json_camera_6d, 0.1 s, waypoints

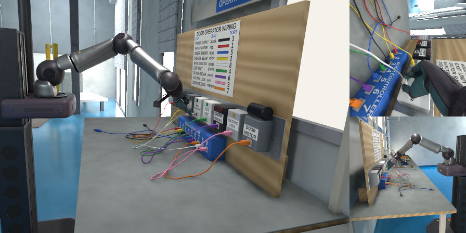R 67 -18 1195, 64 67 38, -31 -23 92, 4, tips 16 33 124, 16 59 125, 6 45 63, -10 43 56, -22 42 50. Base. Camera 392, 6 -98 -21
{"arm": {"position": [0.067, -0.018, 1.195], "rotation": [-0.702, 0.710, -0.058, -0.309, -0.229, 0.923], "gripper": 0.004, "thumb": [0.016, 0.033, 0.124], "index": [0.016, 0.059, 0.125], "middle": [0.006, 0.045, 0.063], "ring": [-0.010, 0.043, 0.056], "little": [-0.022, 0.042, 0.050]}, "base": [0.000, 0.000, 0.000]}

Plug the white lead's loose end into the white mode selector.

{"arm": {"position": [0.073, -0.018, 1.197], "rotation": [-0.701, 0.710, -0.058, -0.308, -0.229, 0.923], "gripper": 0.000, "thumb": [0.017, 0.049, 0.118], "index": [0.019, 0.044, 0.119], "middle": [0.006, 0.045, 0.063], "ring": [-0.011, 0.042, 0.056], "little": [-0.021, 0.042, 0.050]}, "base": [0.000, 0.001, 0.000]}
